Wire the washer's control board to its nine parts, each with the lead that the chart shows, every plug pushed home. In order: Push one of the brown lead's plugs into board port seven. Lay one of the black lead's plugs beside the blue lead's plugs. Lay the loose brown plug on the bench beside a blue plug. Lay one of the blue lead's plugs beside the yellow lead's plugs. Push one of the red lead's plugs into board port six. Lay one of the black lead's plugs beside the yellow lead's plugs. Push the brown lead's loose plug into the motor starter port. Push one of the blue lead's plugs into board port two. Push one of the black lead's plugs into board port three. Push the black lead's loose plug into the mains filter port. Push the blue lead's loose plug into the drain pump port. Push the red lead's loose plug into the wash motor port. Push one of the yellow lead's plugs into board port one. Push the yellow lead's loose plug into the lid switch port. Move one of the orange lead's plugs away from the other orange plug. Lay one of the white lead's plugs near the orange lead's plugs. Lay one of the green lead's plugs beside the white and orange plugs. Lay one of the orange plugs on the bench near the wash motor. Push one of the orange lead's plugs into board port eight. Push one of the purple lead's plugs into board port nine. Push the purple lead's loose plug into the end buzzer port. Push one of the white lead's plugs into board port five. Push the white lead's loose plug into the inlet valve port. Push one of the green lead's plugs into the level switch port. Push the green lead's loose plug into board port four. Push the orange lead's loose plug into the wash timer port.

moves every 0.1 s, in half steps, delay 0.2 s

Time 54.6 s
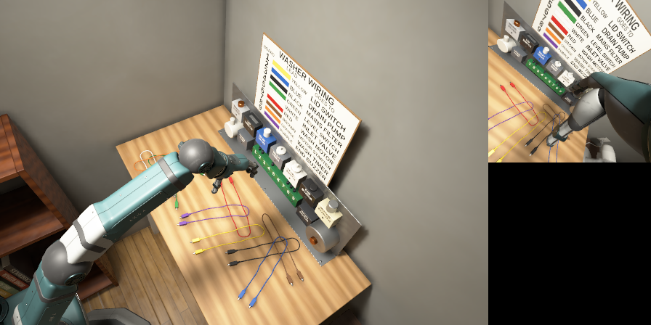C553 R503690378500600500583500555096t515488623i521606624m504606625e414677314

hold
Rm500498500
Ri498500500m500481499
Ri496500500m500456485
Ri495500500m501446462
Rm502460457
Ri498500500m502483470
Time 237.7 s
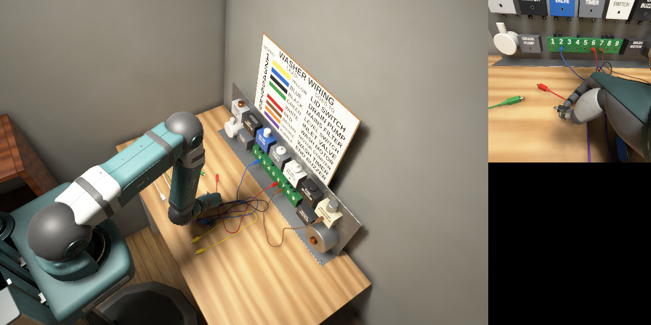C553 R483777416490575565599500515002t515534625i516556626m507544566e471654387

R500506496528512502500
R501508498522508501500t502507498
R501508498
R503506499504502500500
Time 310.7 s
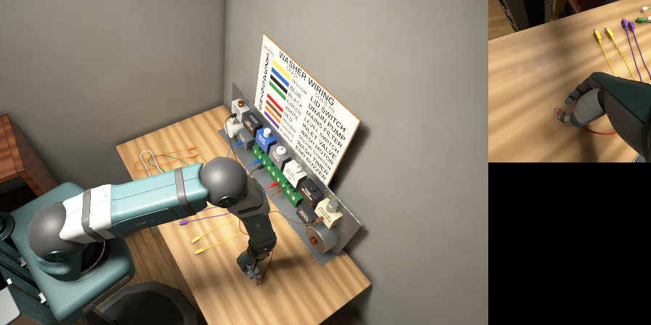C553 R525775337539583460433556550011t515528625i516565626m507543573e496634340

R500484500501506498500t500497500
R500466500500512496500
R500468500500528491500
R500482500501546487500
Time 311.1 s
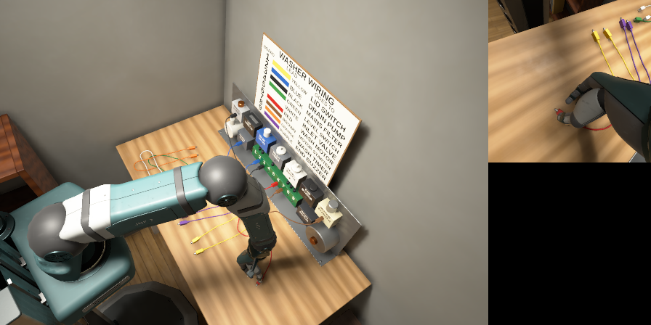C553 R525773337539582459435556552014t515526625i515567626m507543574e496632340

R501492498503560484500
R503492499504564482500
R502492496506566483500
R502492496508566484500
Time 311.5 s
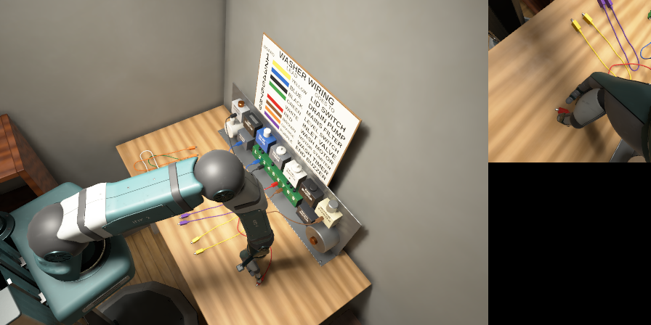C553 R525769336530580448463561570015t515525625i515568626m507543574e494627339

R504492497510564483500
R502494496512564484500
R502494496514564484500
R503492495516564485500
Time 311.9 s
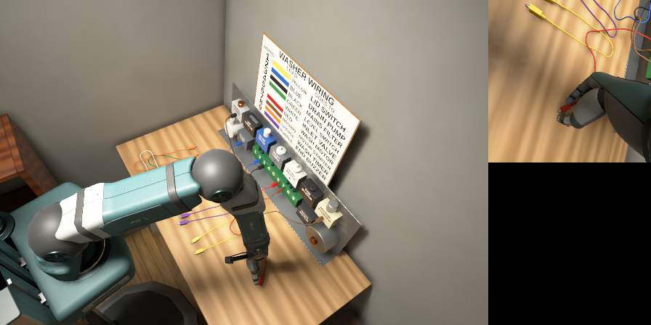C553 R525768335511581442513556582015t515525625i515568626m507543574e493624337

R501490494518564484500
R501490494518564484500
R501492494520562485500
R502492492523562484500
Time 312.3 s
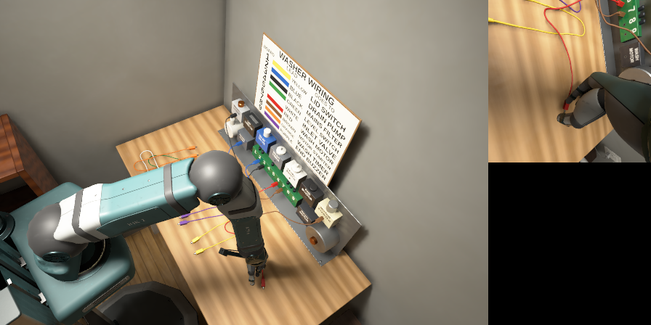C553 R524766334497586450550545574015t515525625i515568626m507543574e493622334

R500492491525562485500
R500492491525560485500
R498492490526560486500
R498492490529560485500
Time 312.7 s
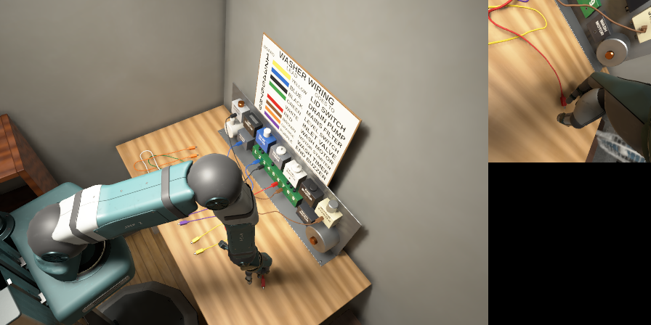C553 R524764333487595472586525545015t515525625i515568626m507543574e493620330

R498494490530560483500
R497494488532558484500
R494494489534556485500
R494494489534556485500
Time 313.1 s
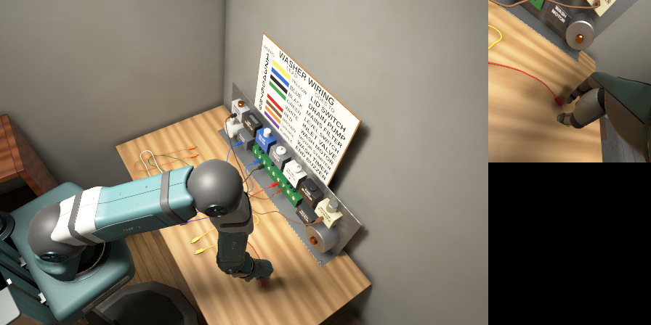C553 R524763333491599495599510513015t515525625i515568626m507543574e493620328

R494496489536552484500
R496496489534548485500
R495496491528538487500
R496498494522528491500
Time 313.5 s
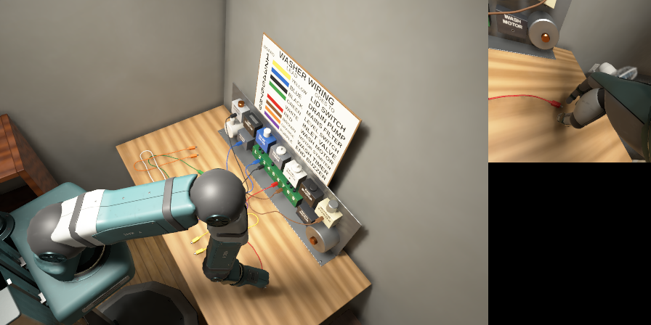C553 R524762331507597524596500471015t515525625i515568626m507543574e495624324

R497500496511516494500
hold
R500500500500500500500
hold
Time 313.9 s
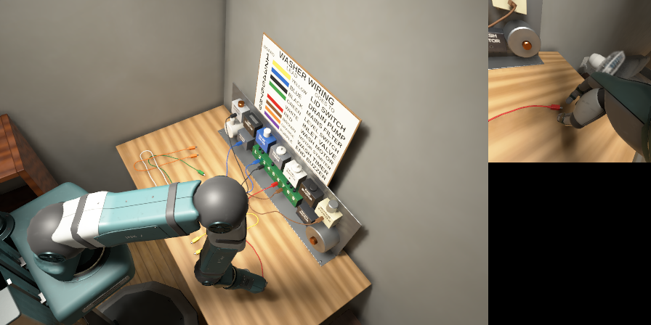C553 R523761331515593533591500458015t515525625i515568626m507543574e496626323

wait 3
R507504503493490501500
R516510508485480504500
R528518511475468506500
R532522513470460508500
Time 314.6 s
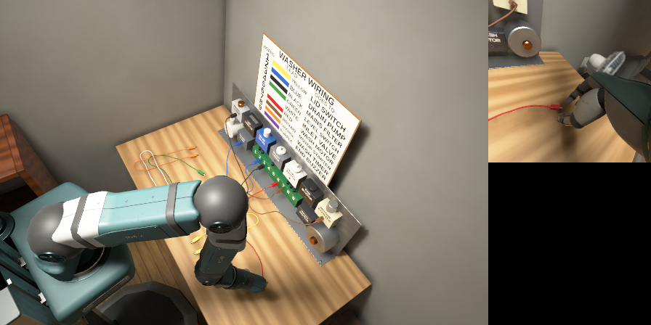C553 R524762331514594531592499461015t515525625i515568626m507543574e495626323

R533524515468456507500
R531526514471456506500
R522536510479470503500
R513546506488484501500
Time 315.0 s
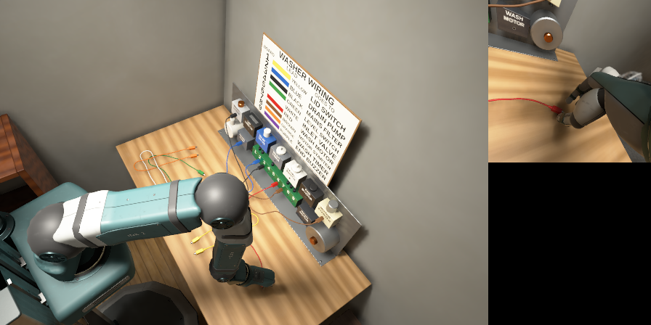C553 R530766333503599514599498487015t515525625i515568626m507543574e496627326

R505544504
R501532503500498500500t501507500i501493500
R500516500500500500500
Rt500506500i501493500
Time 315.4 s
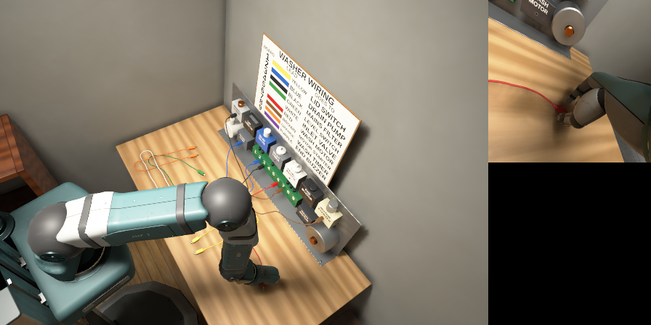C553 R533776334500600504600500502015t515526625i515567626m507543574e498636328

Rt500505500i501493500
Rt499505500i500493500
Rt500505500i501493500
Rt500504499i501494498
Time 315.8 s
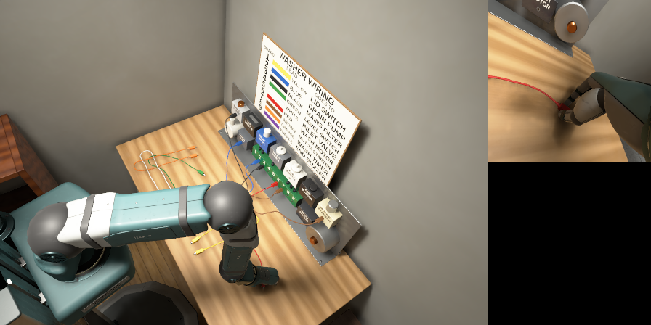C553 R533777334500600503600500502003t515533625i516558626m507543574e499637328

Rt501510496i502489495m500501498
Rt502516494i503484493m500500497
Rt502517494m500500497
Rt502517494i502484494m500500497
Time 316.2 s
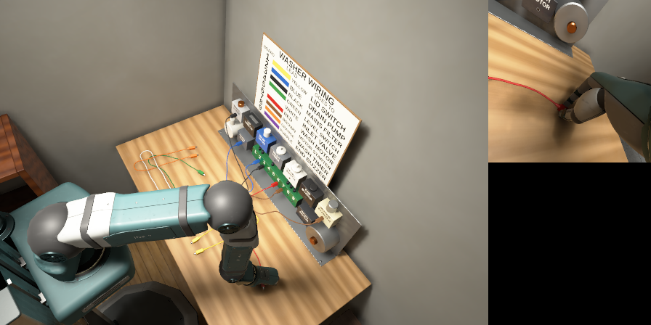C553 R533777334500600503600500502001t515534625i516556626m507544573e499637328

Rm500500497
Rm500500497
hold
Ri503483493m500500497
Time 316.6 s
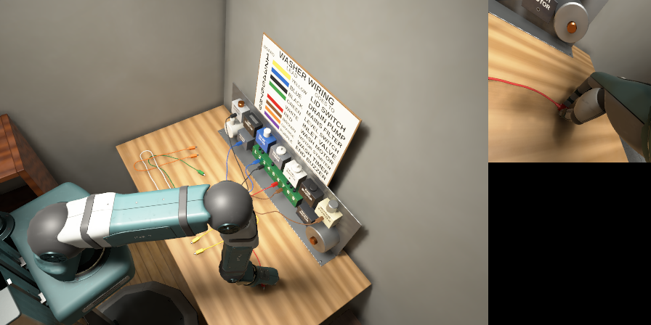C553 R533777334500600503600500502000t515535624i516557626m507544569e499637328

hold
Rm500500497
Rt502514495i503485494m500500497
R499500502496494500500t502512496i502487495m500501498
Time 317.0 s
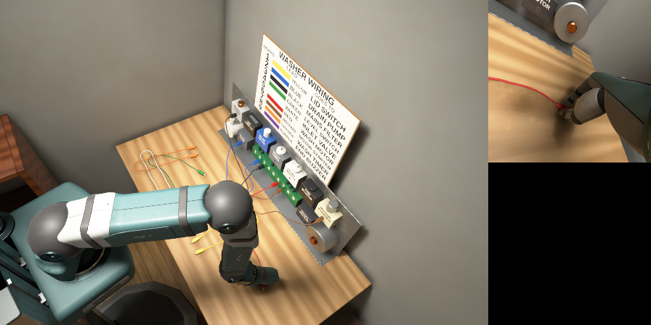C553 R533777334500600503600500502000t515535624i516556626m507544566e499637328

R501500503491486500500t502510497i502489496
R503500504485478499500t502509498i501491497m500501499
R503500504481472498500t501508498
R500500504480470495500t501508498i501492498
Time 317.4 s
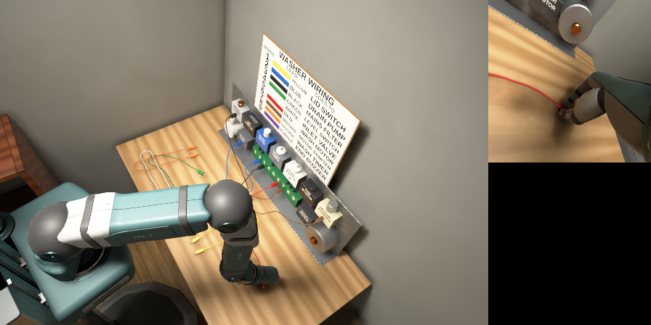C553 R533777334500600497599500511001t515534624i516556626m507545563e499636328

R500500504478468494500t501508498i501493498m500500501
R500502504478470494500t501507498
R500502504479470492500
R498502504480470491500m500500501
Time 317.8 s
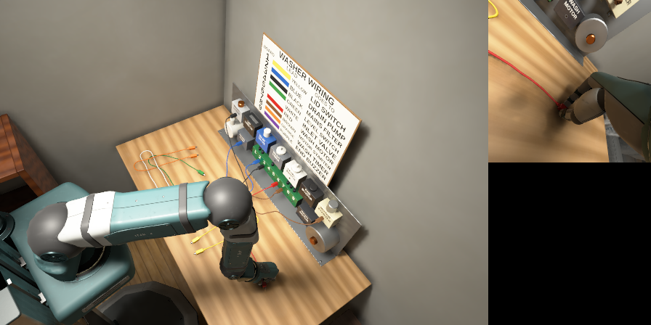C553 R533777335506598483594500533002t515534625i516557626m507545563e498637330

R497502505478470490500m500499501
R497504505479470488500m500499502
R498504504480472486500t501506498i501494498
R496504503478474485500
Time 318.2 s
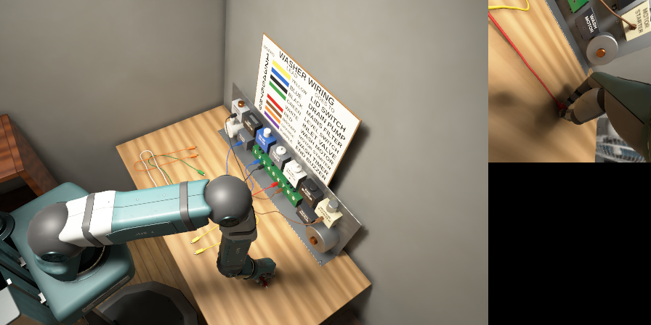C553 R534777335517594472586500551002t516534625i516556626m507544564e498638331

R496504503479474484500
R496504503480474482500
R496504503479476479500
R496506503479478479500
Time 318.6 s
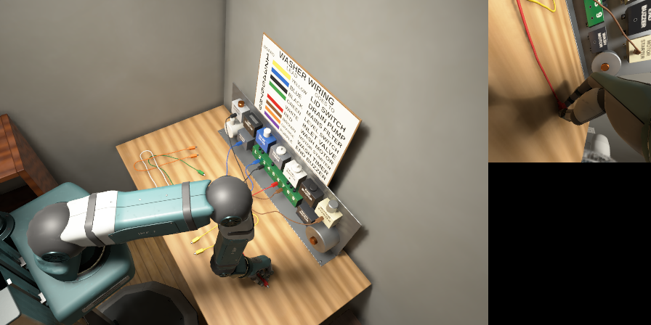C553 R534777335536585462573500568002t516534624i516557626m507544566e499642334

R496506503480480477500
R497508501484484482500
R497508501489488486500
R497508501493494492500
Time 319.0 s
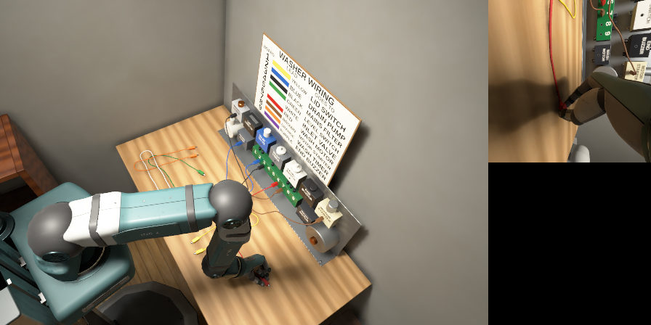C553 R534778336554573457562500578002t516534624i516556626m507544566e500649335

R500506500
hold
hold
Rt501512497i502488496m500500501
